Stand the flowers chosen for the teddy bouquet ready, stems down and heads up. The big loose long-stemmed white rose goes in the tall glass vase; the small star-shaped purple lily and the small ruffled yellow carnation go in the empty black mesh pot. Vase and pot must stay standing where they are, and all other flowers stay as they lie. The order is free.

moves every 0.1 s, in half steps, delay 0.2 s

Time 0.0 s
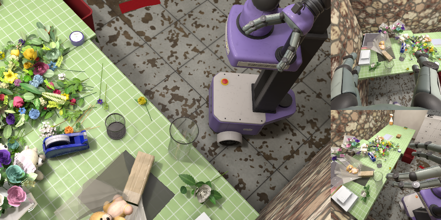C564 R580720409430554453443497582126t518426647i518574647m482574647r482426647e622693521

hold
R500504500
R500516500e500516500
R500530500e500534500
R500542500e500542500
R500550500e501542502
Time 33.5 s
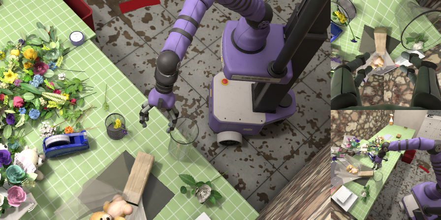C564 R512811384493590458598499480069t519457647i518543647m482542646r482458646e554749481

R583518416517490495500
R580530417514492496500
R576542423510496498500
R575556426
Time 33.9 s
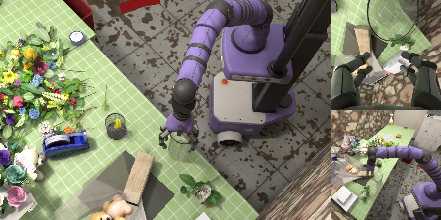C564 R531814365500596472599496487069t519457647i518543647m482542646r482458646e560761458

R571568432
R562580438
R553584446
R539582459
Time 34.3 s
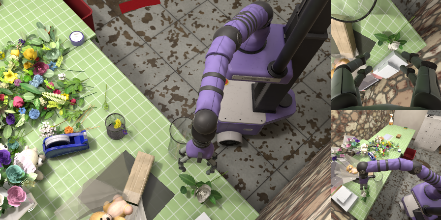C564 R546828350501597475599496488069t519457647i518543647m482542646r482458646e568772445

R524572474
R514558483
R507536491
hold
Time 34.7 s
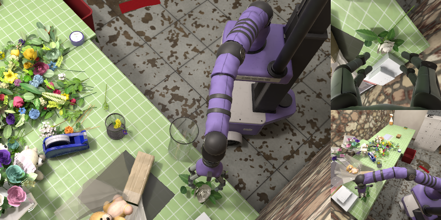C564 R554845342501597475599496488069t519457647i518543647m482542646r482458646e570780439

hold
hold
R500500500
R500502500
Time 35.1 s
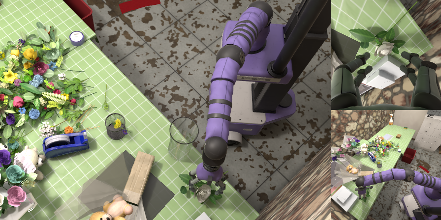C564 R554848342501597475599496488069t519457647i518543647m482542646r482458646e570781439

R498516501
R497534499
R496548495
R499550492
R499546492498502501500
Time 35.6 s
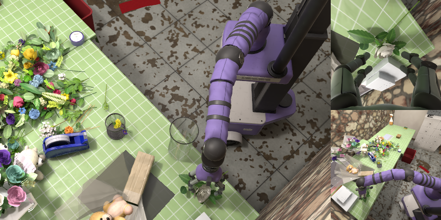C564 R554853341501597475599496488069t519457647i518543647m482542646r482458646e570784438

R499538494
R500528496500500500500
R500520496
R501512497
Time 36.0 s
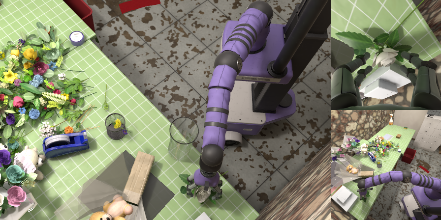C564 R554863340501597474599496487069t519457647i518543647m482542646r482458646e570789436

hold
hold
hold
hold
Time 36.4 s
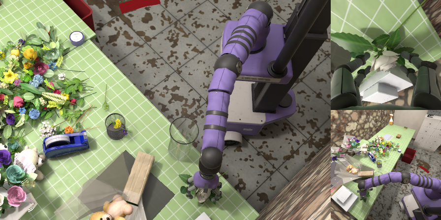C564 R554865339501597475599496488069t519457647i518543647m482542646r482458646e570791435

hold
R499500503
hold
R498498501
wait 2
